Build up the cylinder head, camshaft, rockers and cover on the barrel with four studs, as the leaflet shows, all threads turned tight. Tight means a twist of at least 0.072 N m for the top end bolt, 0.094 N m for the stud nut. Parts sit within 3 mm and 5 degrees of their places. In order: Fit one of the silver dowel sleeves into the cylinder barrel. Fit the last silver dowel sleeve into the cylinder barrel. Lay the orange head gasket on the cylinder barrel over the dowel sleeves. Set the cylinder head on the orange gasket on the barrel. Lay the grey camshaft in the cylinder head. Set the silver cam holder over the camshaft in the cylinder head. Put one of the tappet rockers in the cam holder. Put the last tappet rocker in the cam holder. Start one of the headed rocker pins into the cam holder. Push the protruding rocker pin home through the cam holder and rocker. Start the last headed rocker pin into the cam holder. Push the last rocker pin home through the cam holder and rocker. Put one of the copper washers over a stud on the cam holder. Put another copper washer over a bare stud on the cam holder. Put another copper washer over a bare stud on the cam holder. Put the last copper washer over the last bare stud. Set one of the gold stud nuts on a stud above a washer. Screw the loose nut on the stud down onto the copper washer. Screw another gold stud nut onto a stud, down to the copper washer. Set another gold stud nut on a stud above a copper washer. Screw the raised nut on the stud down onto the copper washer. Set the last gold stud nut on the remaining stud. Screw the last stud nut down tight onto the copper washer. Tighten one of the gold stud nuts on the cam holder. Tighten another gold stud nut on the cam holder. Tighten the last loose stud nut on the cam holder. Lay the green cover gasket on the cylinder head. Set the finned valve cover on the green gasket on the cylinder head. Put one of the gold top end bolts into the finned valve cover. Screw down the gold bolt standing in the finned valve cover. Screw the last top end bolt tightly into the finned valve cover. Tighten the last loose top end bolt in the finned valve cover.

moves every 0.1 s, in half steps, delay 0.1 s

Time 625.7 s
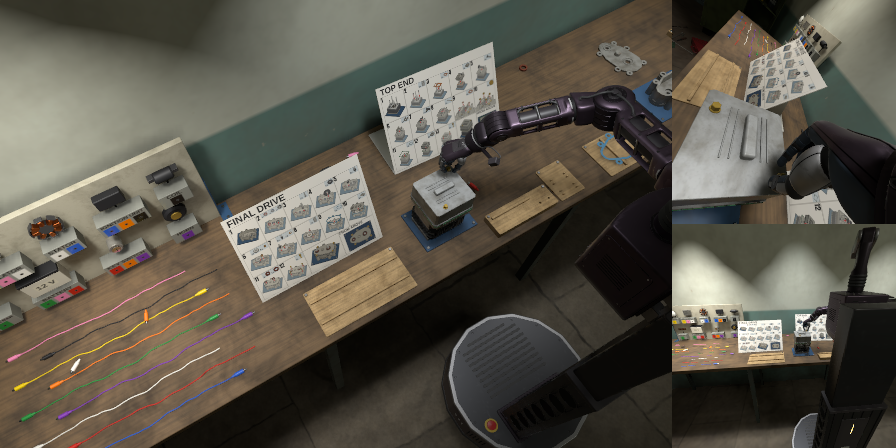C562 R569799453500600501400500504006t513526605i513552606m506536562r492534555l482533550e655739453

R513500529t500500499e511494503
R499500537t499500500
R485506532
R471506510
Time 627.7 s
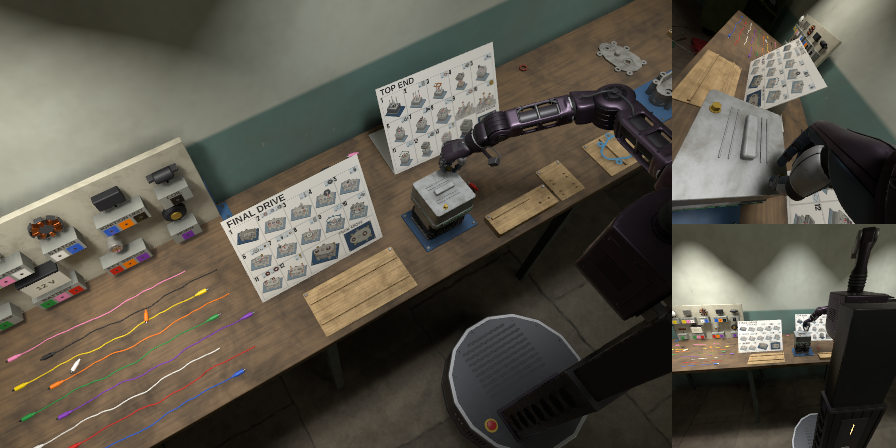C562 R569799453500600501400500504006t512526605i513552606m506536562r492534555l482533550e655738453

R512498528
R499500537
R485504532
R472504512
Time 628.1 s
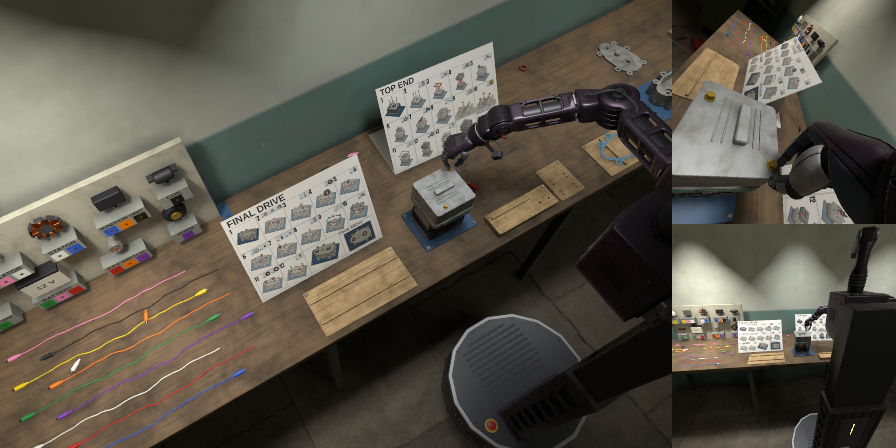C562 R570799459500600500400500504005t513527605i513552606m506536562r492534555l482533550e658738454

R483488493
R501478479e503476505
R510482479e510480506
R506492486
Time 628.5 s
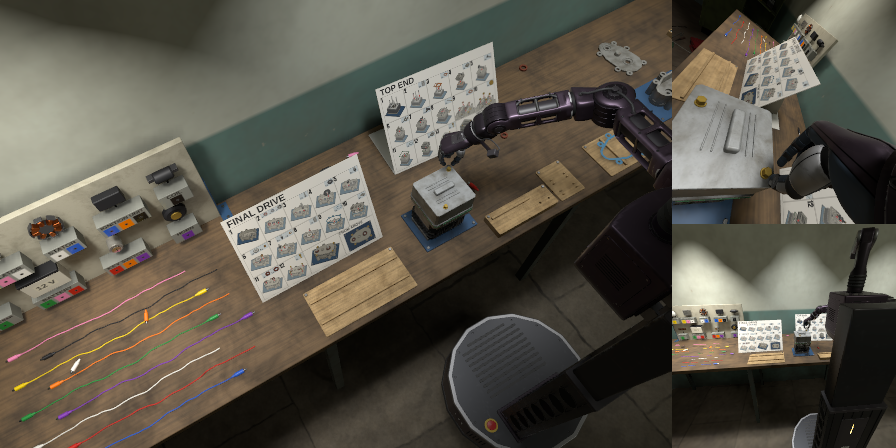C562 R568797458500600501400500504005t513527605i513552606m506536562r492534555l482533550e655736453

R501498493
hold
hold
R500500496
